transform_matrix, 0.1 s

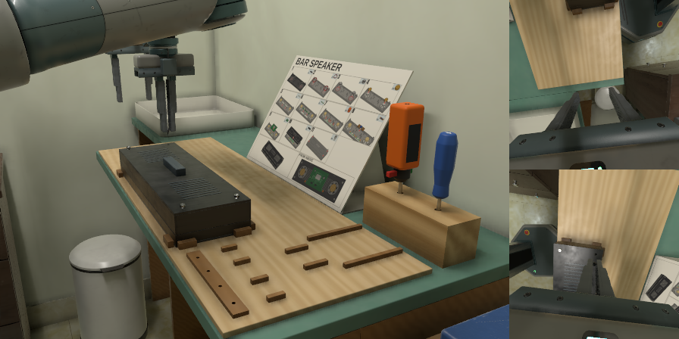R 553 150 918, -1 -1 -100, 99 -15 -1, 8. L 574 412 951, 0 0 -100, -99 14 0, 70. Base. Camera 97 -878 1167, 54 78 -31, 82 -57 -1
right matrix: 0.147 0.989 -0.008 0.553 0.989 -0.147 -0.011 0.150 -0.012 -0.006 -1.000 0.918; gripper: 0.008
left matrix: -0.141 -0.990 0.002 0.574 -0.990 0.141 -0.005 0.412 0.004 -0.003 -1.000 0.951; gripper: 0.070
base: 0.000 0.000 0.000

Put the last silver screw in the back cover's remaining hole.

right matrix: 0.146 0.989 0.002 0.559 0.989 -0.146 -0.005 0.162 -0.005 0.003 -1.000 0.899; gripper: 0.000
left matrix: -0.141 -0.990 0.002 0.574 -0.990 0.141 -0.004 0.412 0.003 -0.003 -1.000 0.951
